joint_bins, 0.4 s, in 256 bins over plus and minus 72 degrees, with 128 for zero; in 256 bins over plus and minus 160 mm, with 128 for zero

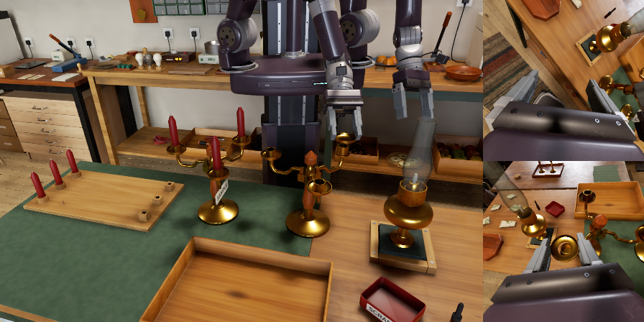R joints -59 19 50 91 -104 47 -27, 417 102 238, 82 -1 -57, 1 -100 3, 51. L joints 44 -14 53 132 -48 -28 -144, 301 314 235, 55 5 -83, 43 -87 24, 94. Torso joints 864. Base. Camera 1247 -93 633, -87 -8 -49, -6 100 -5

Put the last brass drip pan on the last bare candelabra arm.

129 129 129 127 126 128 129 112 128 128 128 128 128 128 128 255 128 128 128 128
